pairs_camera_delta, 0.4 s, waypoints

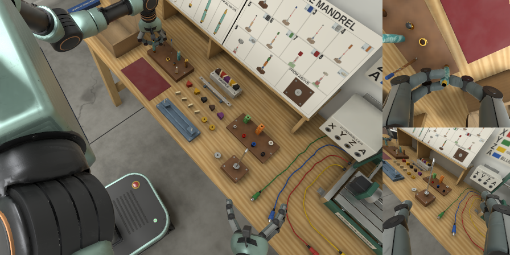R 178 222 716, 32 -61 72, 92 2 -40, 126, tips 0 -75 146, 12 74 147, -12 74 147. L -165 -364 1126, -1 40 92, -98 16 -9, 5, tips 0 12 130, 12 -10 131, -12 -10 131. Base. Camera 927, 4 -44 -90

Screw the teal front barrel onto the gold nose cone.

R: position x=+0 y=+0 z=+0 rotation rx=+0.0 ry=+0.1 rz=+0.0 | L: position x=+0 y=+1 z=+2 grip=-5 thumb thumb_x=+0 thumb_y=-2 thumb_z=-2 index index_x=+0 index_y=+3 index_z=-1 middle middle_x=+0 middle_y=+2 middle_z=-1 | base forward=+0 left=+0 turn_left=+0.0
